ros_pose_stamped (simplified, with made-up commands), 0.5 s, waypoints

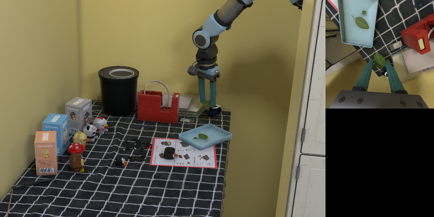R 624 -278 84, -8 -13 -99, 81 -58 1, 36. Camera 527 1479 801, 13 -91 -39, -99 -16 3
pose: {position: {x: 0.6242, y: -0.2781, z: 0.0843}, orientation: {x: 0.887, y: 0.456, z: -0.064, w: 0.039}}
gripper: {position: 0.0361}

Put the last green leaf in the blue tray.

pose: {position: {x: 0.5945, y: -0.1794, z: 0.0563}, orientation: {x: 0.862, y: 0.501, z: -0.065, w: 0.041}}
gripper: {position: 0.0336}
